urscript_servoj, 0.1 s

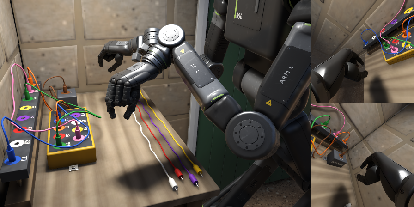R joints 2 16 -13 124 -34 -73 32, 457 -306 159, 37 -42 -83, 82 -26 50, 11, tips 15 28 124, 15 65 125, 6 44 74, -10 40 66, -22 39 59. L joints 28 14 -52 119 -24 -111 56, 433 114 160, 22 23 -95, -90 -33 -28, 11, tips 15 -28 124, 15 -65 125, 6 -43 75, -10 -40 66, -21 -39 59. Torso joints 370. Base. Camera 465 724 460, -18 -90 -41, -98 19 2
servoj([0.0283, 0.2830, -0.2241, 2.1583, -0.5896, -1.2737, 0.5592]) # right
rq_move(225) # right
set_thumb([0.015, 0.028, 0.124]) # right
set_index([0.015, 0.065, 0.125]) # right
set_middle([0.006, 0.044, 0.074]) # right
set_ring([-0.010, 0.040, 0.066]) # right
set_little([-0.022, 0.039, 0.059]) # right
servoj([0.4973, 0.2449, -0.9009, 2.0714, -0.4178, -1.9431, 0.9771]) # left
rq_move(226) # left
set_thumb([0.015, -0.028, 0.124]) # left
set_index([0.015, -0.065, 0.125]) # left
set_middle([0.006, -0.043, 0.075]) # left
set_ring([-0.010, -0.040, 0.066]) # left
set_little([-0.021, -0.039, 0.059]) # left
set_torso([0.370])
set_base([0.000, 0.000, 0.0000])

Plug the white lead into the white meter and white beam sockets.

servoj([0.0481, 0.3498, -0.2548, 2.1802, -0.5556, -1.4222, 0.3608]) # right
set_index([0.016, 0.065, 0.125]) # right
set_middle([0.006, 0.043, 0.073]) # right
set_little([-0.021, 0.039, 0.059]) # right
servoj([0.3553, 0.2695, -0.9362, 2.1986, -0.5933, -2.0036, 0.7093]) # left
rq_move(225) # left
set_middle([0.006, -0.043, 0.074]) # left
